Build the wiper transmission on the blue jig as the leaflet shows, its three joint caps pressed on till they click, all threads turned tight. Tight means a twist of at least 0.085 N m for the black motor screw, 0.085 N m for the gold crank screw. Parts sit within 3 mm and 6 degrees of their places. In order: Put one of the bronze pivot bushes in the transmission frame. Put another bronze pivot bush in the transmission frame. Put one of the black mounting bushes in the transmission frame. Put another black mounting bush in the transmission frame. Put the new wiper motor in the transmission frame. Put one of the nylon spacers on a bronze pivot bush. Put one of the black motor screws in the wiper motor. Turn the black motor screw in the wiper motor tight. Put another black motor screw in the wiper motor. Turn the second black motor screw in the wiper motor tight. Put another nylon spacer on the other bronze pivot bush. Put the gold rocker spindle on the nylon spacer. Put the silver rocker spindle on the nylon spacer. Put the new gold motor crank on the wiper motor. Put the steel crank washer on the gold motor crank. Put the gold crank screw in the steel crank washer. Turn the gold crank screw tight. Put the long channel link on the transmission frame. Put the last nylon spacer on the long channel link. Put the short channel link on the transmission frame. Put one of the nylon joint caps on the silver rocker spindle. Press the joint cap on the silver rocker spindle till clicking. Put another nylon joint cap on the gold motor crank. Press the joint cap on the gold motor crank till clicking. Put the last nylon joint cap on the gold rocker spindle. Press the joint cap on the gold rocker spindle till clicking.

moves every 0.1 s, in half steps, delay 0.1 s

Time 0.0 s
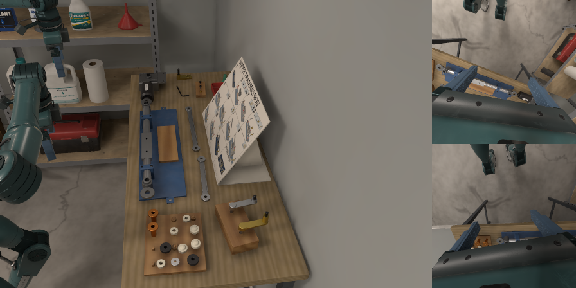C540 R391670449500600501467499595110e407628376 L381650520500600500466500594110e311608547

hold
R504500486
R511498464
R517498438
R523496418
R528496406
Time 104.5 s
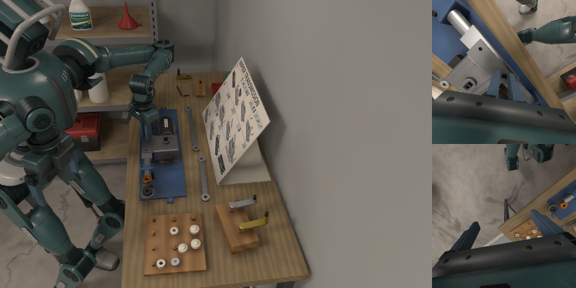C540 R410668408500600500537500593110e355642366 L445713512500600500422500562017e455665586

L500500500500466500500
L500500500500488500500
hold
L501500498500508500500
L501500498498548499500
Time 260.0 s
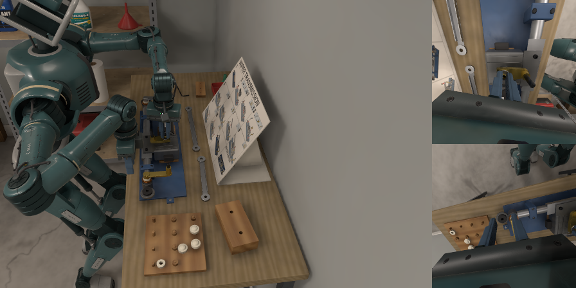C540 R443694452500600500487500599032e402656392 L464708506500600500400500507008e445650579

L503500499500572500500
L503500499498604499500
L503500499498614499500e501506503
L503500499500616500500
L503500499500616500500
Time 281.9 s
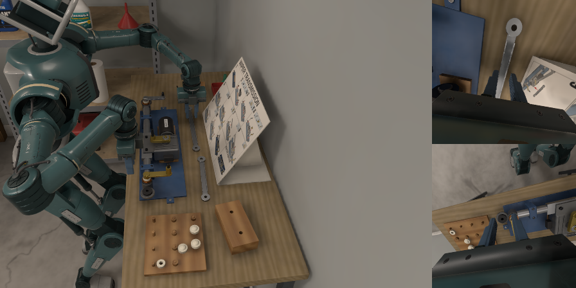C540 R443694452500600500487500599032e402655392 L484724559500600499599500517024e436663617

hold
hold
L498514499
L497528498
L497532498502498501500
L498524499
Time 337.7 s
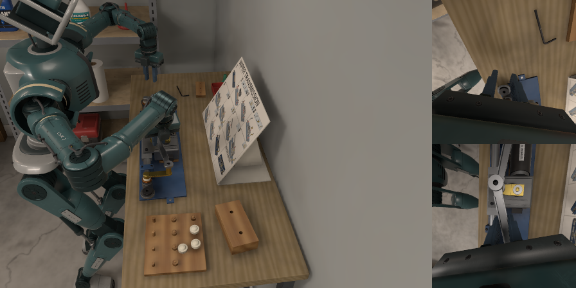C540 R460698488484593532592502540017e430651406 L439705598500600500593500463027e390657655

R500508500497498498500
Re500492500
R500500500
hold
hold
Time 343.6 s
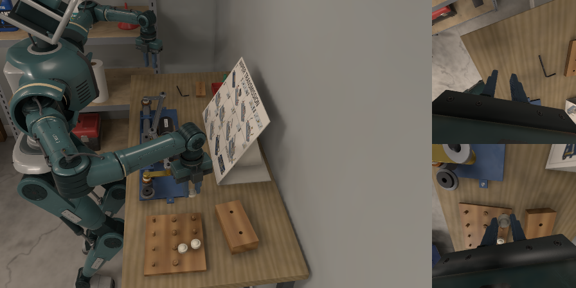C540 R489704442501600500590499545026e424652402 L435705628500600500593500463027e366657658

R479478605
R479480605
R479482605
R477484606
R474486606e547478553
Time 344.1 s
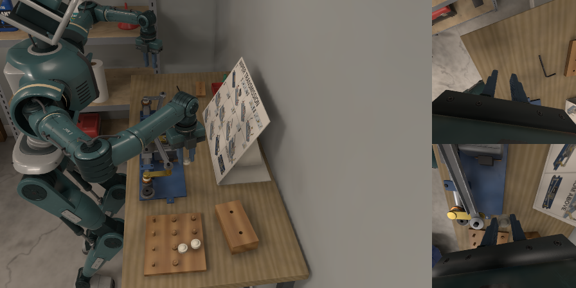C540 R484699471501600500589499545026e435648410 L435705628500600500593500463027e366657658

R474486606e547476560
R475486605e545480563
R475490605502498501500e544484570
R472490605
R472490605
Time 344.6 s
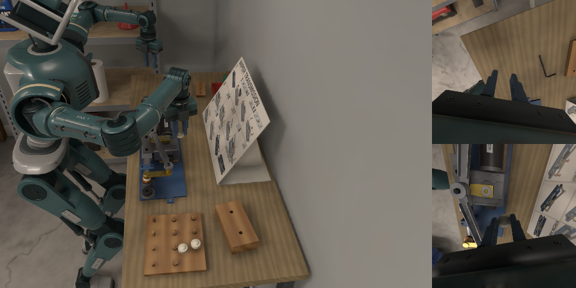C540 R476696499500600500589500546026e448642427 L435706628500600500593500463027e366657658

R472490605
R471490604
R471492604
R468494605e516484595
R468494605
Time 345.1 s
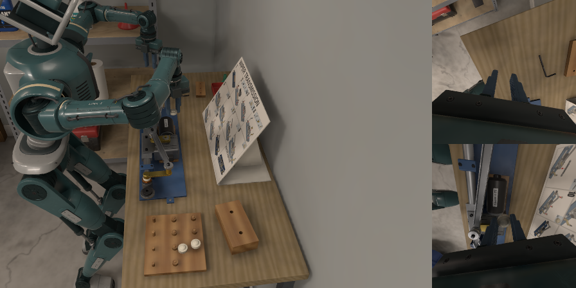C540 R468693528500600500589500546026e456639451 L435705628500600500593500463027e366657658

R468494605501498498500
R468496605
R468500605
R469504603
R471510592
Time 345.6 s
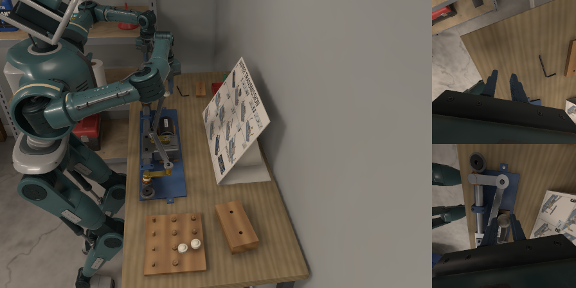C540 R459692557500600500588500547026e457637479 L435706628500600500593500463027e366657658

R474516576
R484524549
R492528524500498500500
R499518506
hold
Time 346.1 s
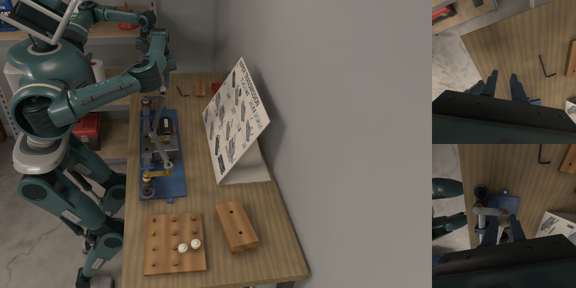C540 R454698571500600500588500547026e453640496 L435706628500600500593500463027e366657658

R500500500
hold
R500502500
R500508500
R500514500
R500518500
R500516500
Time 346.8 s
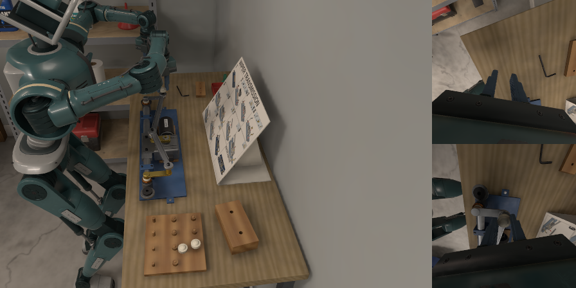C540 R454700571500600500588500547026e453642496 L435706628500600500593500463027e366657658

R501510498
hold
hold
hold
R500500500500500500510
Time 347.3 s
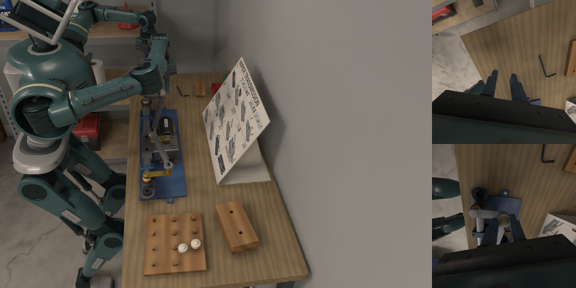C540 R454702571500600500588500547026e453643496 L435706628500600500593500463027e366657658

R500500500500500500507
hold
hold
R500490500
R500476500
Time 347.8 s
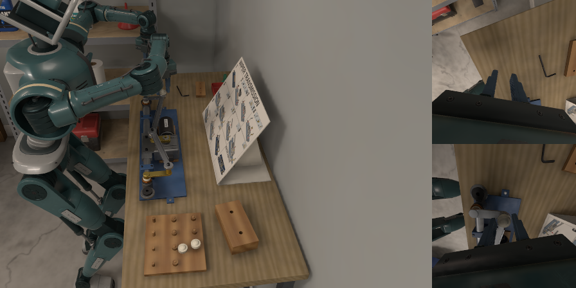C540 R454702571500600500588500547033e453643496 L435706628500600500593500463027e366657658

R500474500500500500467
hold
hold
R500500500
hold
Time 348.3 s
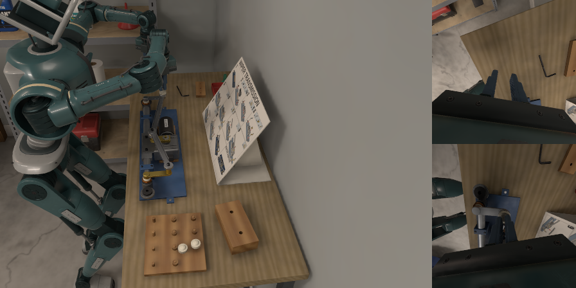C540 R454698571500600500588500547002e453641496 L435706628500600500593500463027e366657658

hold
R500504500
R500514500
R500520500
R498524499
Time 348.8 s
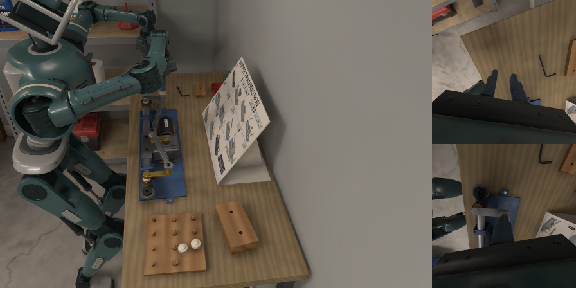C540 R454699571500600500588500547000e453641496 L434705628500600500593500463027e366657658

R498526499
R498522499
R498510499
R498496499
R498490499
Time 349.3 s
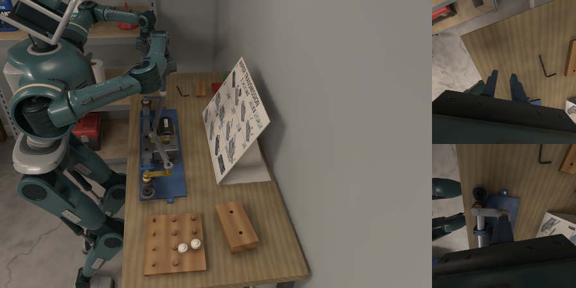C540 R454699571500600500588500547000e453641496 L434706628500600500593500463027e366657658

hold
hold
hold
R500500500500500500535
hold
hold
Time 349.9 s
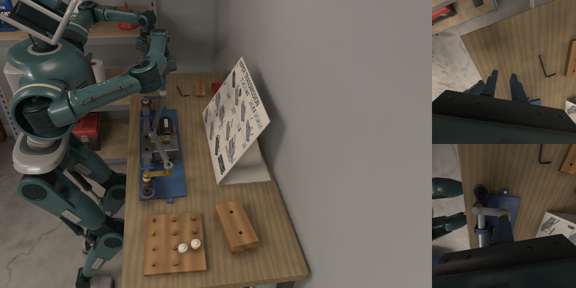C540 R454698571500600500588500547000e453641496 L435705628500600500593500463027e366657658

hold
hold
hold
hold
hold
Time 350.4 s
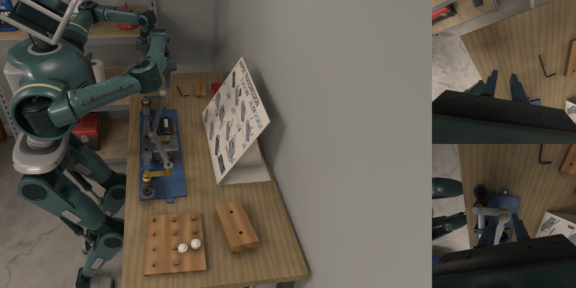C540 R454698571500600500588500547035e453641496 L435706628500600500593500463027e366657658

hold
R500508500
R500516500
R499520502
R499518502
R500510500
hold
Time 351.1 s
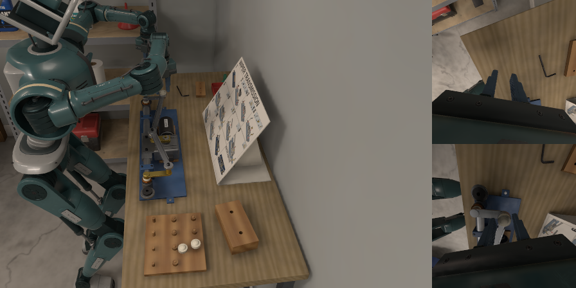C540 R454701571500600500588500547035e453643496 L435706628500600500593500463027e366657658

hold
R500500500500500500497
R500500500500500500496
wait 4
R500500500500500500497
hold
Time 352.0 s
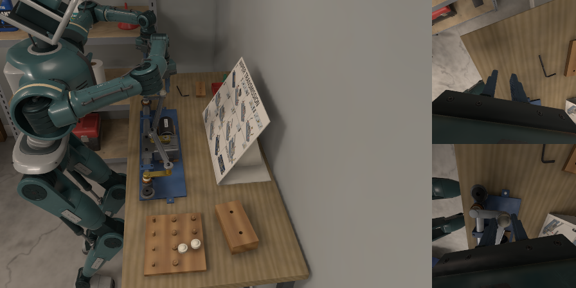C540 R454702571500600500588500547031e453643496 L435706628500600500593500463027e366657658

R500502500500500500497
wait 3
R500500500
R500496500
R500494500
R500492500
R500492500
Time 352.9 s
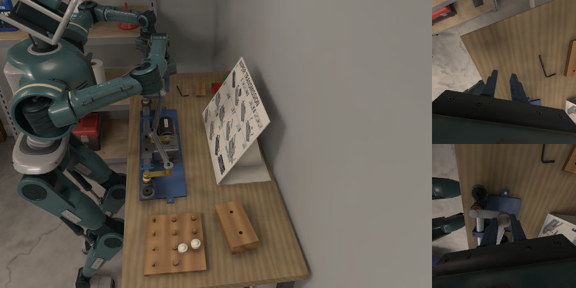C540 R454702571500600500588500547027e453643496 L435706628500600500593500463027e366657658

hold
hold
hold
R500498500500500500510
hold
hold
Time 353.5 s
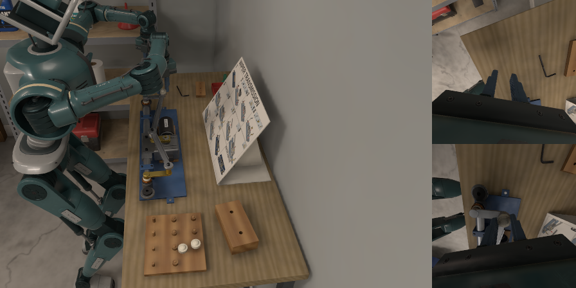C540 R454701571500600500588500547028e453642496 L435706628500600500593500463027e366657658

hold
hold
hold
R501484494500498500500
R505468484500496500503
R512466458500492500500
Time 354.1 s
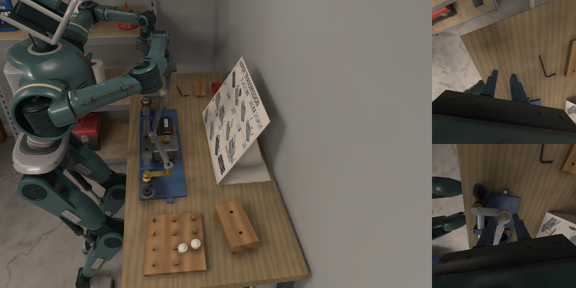C540 R454698570500600500588500548037e453642496 L435706628500600500593500463027e366657658

R519474432500490500500
R524480412500488500500
R526484401499488502500e514484402
R527490396499488502500e508490399
R528492395500488500500
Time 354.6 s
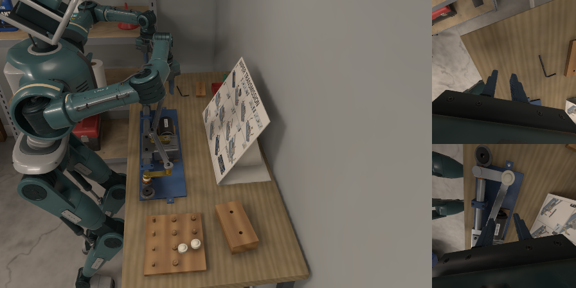C540 R460692549500600500582500557040e457637477 L435706628500600500593500463027e366657658

R528496395500488500500
R528498398499490502500
R527498396497490501500
R527498396498488499500
R527500396500488500500
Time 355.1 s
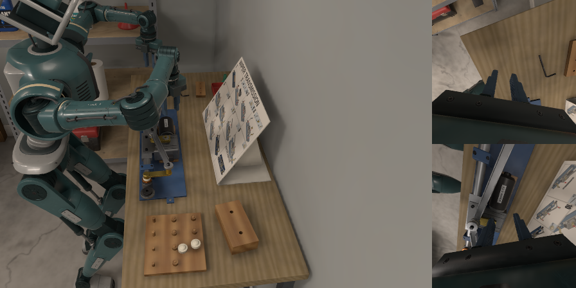C540 R468691521501600500576499565040e456639449 L435706628500600500593500463027e366657658

R527502396499490502500
R528504395497490501500e462510417
R525504395498490499500e455506420
R525504395500490500500
R525506395499490502500
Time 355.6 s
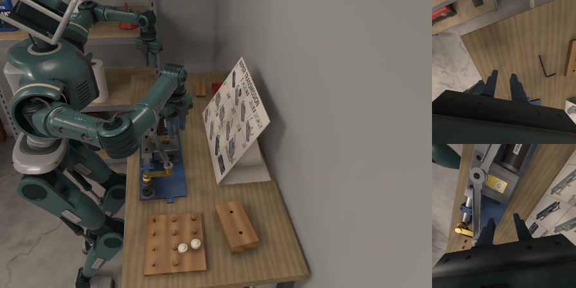C540 R475692492501600501569499573040e446642425 L435706628500600500593500463027e366657658

R527508396499490502500
R527508396500490500500
R525510395498490499500
R523512394498490499500
R524512397500490500500
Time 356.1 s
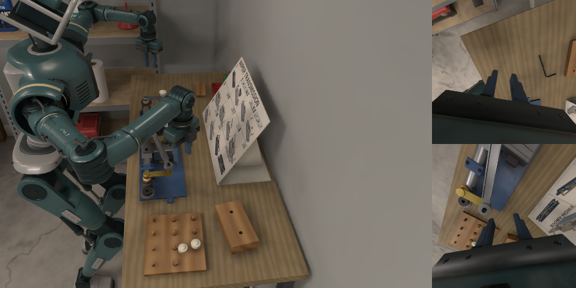C540 R482694463501600500561499579040e433648409 L434706628500600500593500463027e366657658

R524514397500490500500
R522518396498490499500e464506475
R521518398498490499500
R523520399500488500500
R523526399499488502500
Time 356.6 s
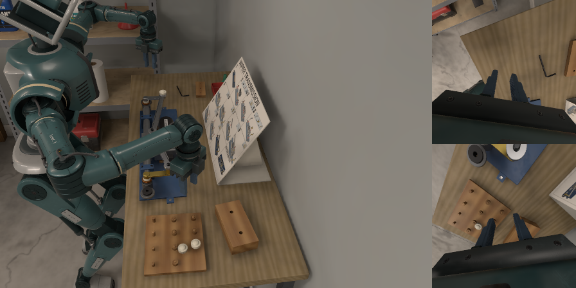C540 R488698435501600501554499584040e422651401 L434706628500600500593500463027e366657658

R522534401498488499500
R519540406498488499500
R515550415500488500500
R513556433500488500500
R508554460498492499500
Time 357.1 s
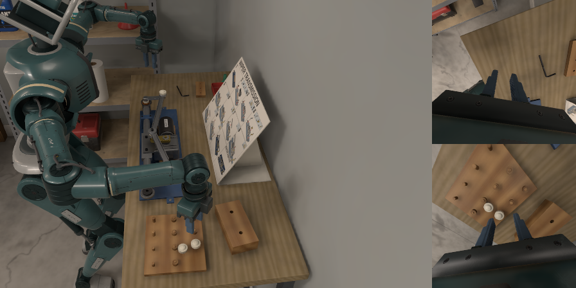C540 R494709410500600501544499590040e419655399 L435706628500600500593500463027e366657658

R502544485498494499500
R500524496
hold
hold
hold
hold
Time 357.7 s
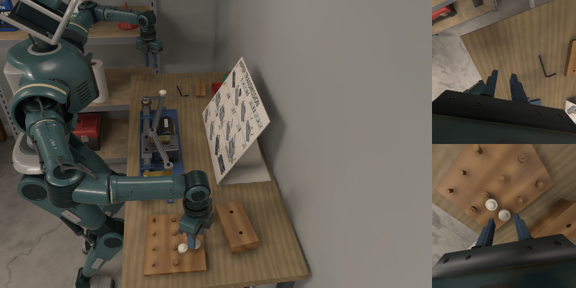C540 R495717406500600500540500592040e420657399 L435706628500600500593500463027e366657658

R501514503
R501528503
R501532503
R500526500
R500514500
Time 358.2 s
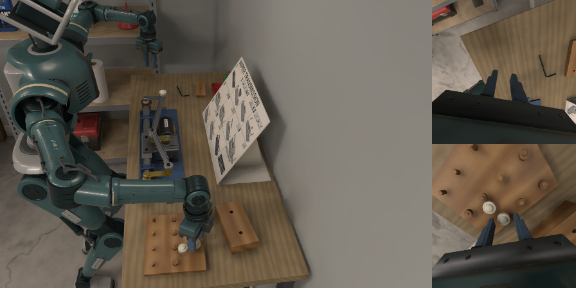C540 R495722407501600500540500592040e420658399 L435706628500600500593500463027e366657658

hold
hold
R500500500500500500460
hold
hold
hold
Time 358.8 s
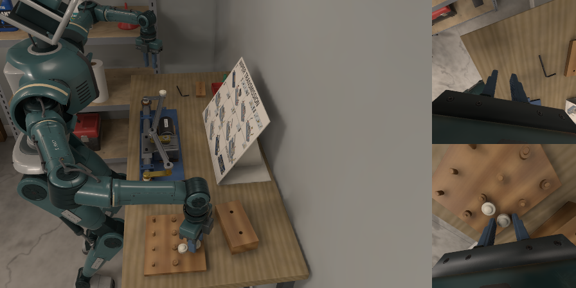C540 R495724407501600500540500591030e420658399 L435706628500600500593500463027e366657658

hold
hold
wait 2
R500480500
R498456503
R493438515500502500500
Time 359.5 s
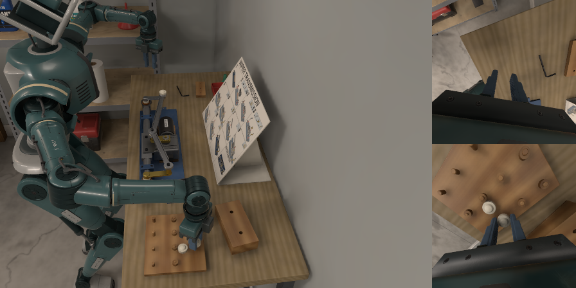C540 R495721407501600500540500592026e420658399 L435706628500600500593500463027e366657658

R488432530500504500500e490480496
R478432555500504500500e489478495
R469438577502504501500
R461450589502504501500
R461458593501504503500
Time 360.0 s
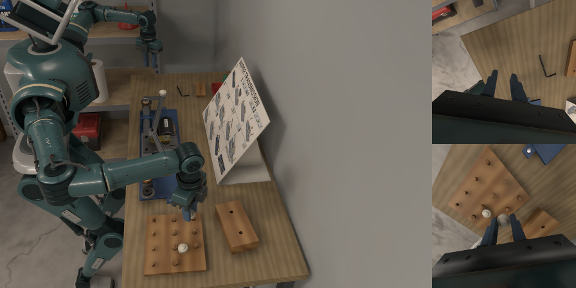C540 R489703421501600500543499590026e417654397 L434706628500600500593500463027e366657658

R460466595499504502500
R459470600
R457474600502502501500
R459476600502504501500
R459480600e531480519
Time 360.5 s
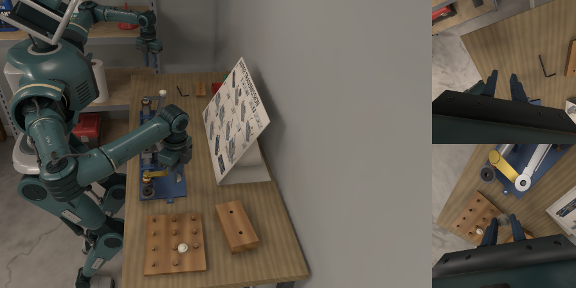C540 R478695444501600500546500589026e419652399 L435706628500600500593500463027e366657658

R458482601502502501500e536476525
R458484601502502501500
R458486601502504501500
R458486601
R457488600502504501500
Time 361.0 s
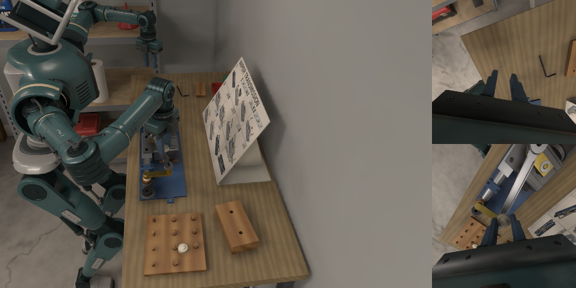C540 R466690474500600500549500587026e430646407 L435706628500600500593500463027e366657658

R457492600e554470562
R459496600500504500500e554470569
R463504590500504500500e548478567
R467514576502504501500e539488559
R479524548
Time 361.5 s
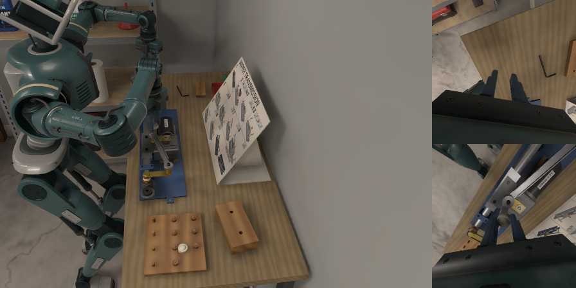C540 R455689500500600500551500586026e445639424 L434706628500600500593500463027e366657658

R491528522
R497520508
hold
hold
R501500498500502500500
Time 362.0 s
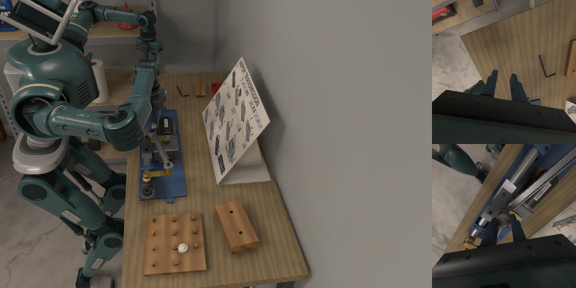C540 R452694505500600501552500585026e449640430 L435706628500600500593500463027e366657658

hold
hold
R500506500
R500514500501500498500
R498518499
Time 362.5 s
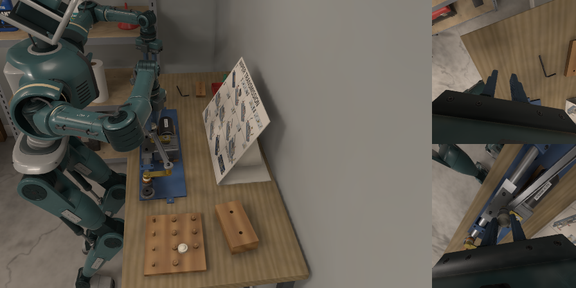C540 R453695505500600501553500585026e449640430 L434706628500600500593500463027e366657658

R498516499
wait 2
R500500500
hold
R500500500498500499510
R500500500498500499507
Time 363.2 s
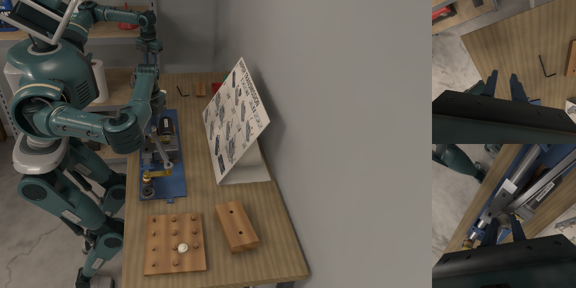C540 R452697505500600501553499585026e449642429 L435706628500600500593500463027e366657658

hold
hold
R500498500
R500486500
R502474501
R502480501
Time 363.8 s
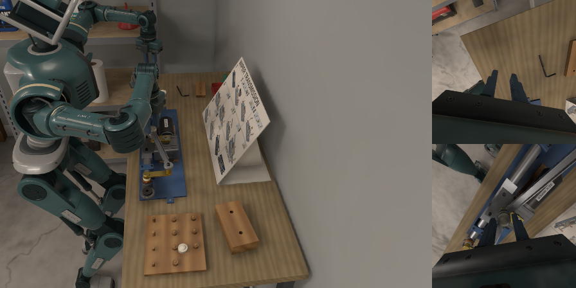C540 R452696505501600500553499585033e449641430 L435706628500600500593500463027e366657658

R500492500
hold
R500500500500500500467
hold
hold
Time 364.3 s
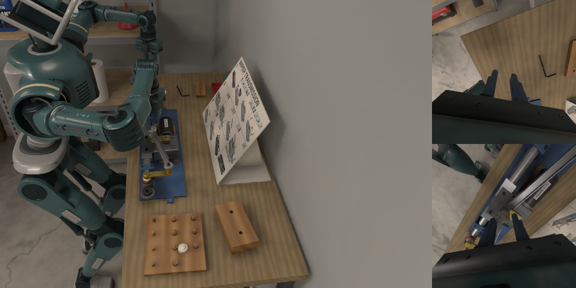C540 R452694505501600500553499585030e449640430 L435706628500600500593500463027e366657658

hold
hold
hold
R500502500
R500508500
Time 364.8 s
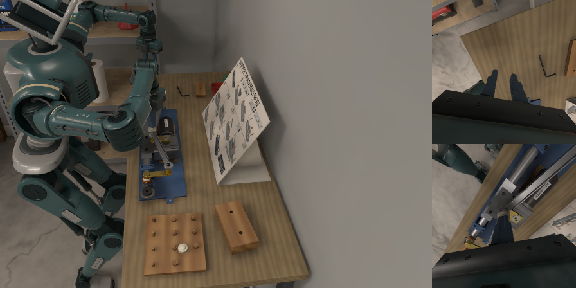C540 R453694505501600500553499585000e449640430 L435706628500600500593500463027e366657658

R500516500
R500520500
R500528500
R501526498
R501520498
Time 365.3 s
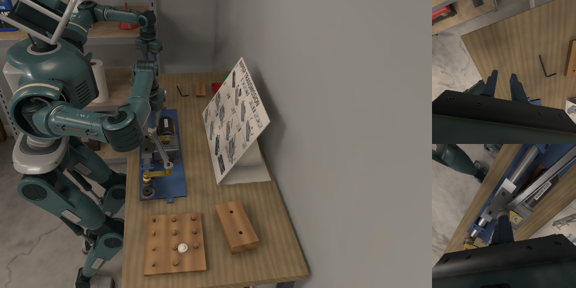C540 R452695505502600501553499585000e449641430 L434705628500600500593500463027e366657658

R500506500
R500496500
R500492500
hold
hold
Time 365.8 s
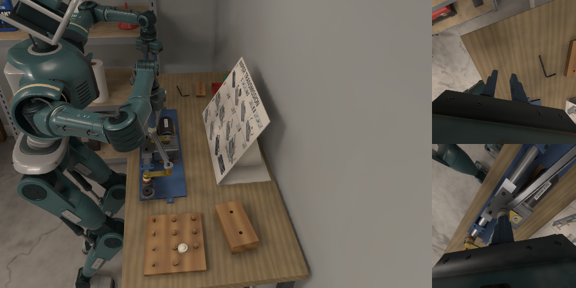C540 R453694505501600500553499585000e449641430 L435706628500600500593500463027e366657658

hold
R500500500500500500535
hold
hold
hold
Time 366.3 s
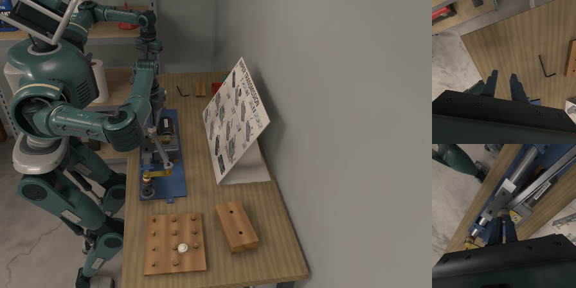C540 R452694505501600500553499585012e449640430 L435705628500600500593500463027e366657658

hold
hold
R500502500
R500510500
R500516500
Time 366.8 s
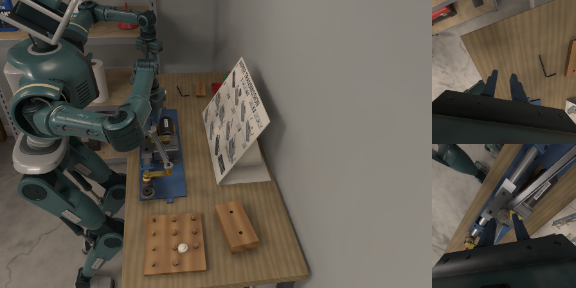C540 R452694505501600500553499585035e449640430 L435706628500600500593500463027e366657658

R500518500
R500518500
R500512500
hold
hold
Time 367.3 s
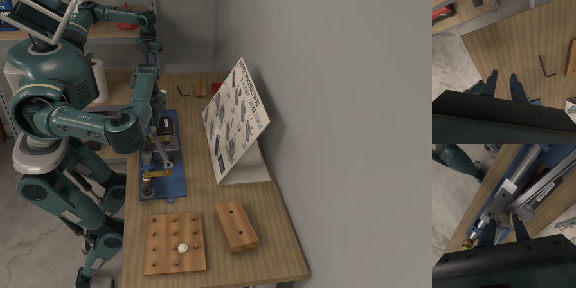C540 R452698505501600500553499585035e449643430 L435706628500600500593500463027e366657658

R500500500500500500497
R500500500500500500496
hold
R500500500500500500497
hold
R500500500500500500497
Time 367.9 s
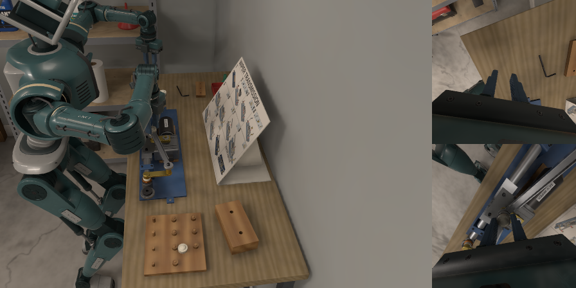C540 R452698505501600500553499585028e449643430 L435706628500600500593500463027e366657658

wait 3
R502496501
R502492501e498492499
R502490501e497488501
R502492501500500500496
R500494500500500500509
hold
